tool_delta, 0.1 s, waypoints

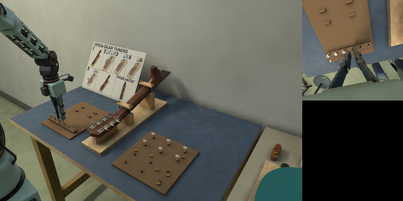R -434 602 929, 0 100 1, 81 1 -59, 14. Base. Camera 672, -1 50 87, 100 2 0

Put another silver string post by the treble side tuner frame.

R500500503500500500500 B500500500
